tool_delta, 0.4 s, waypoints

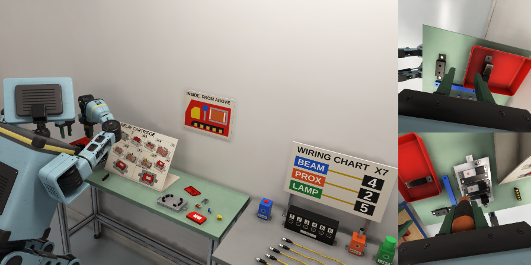R -613 791 1717, 0 100 -1, 85 0 -52, 29. L -787 848 1801, 0 100 0, 50 0 87, 40. Base. Camera 979, 3 40 92, 100 -6 0

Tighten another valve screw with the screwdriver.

R500501507500500419471 L500500500501499499500 B500500500
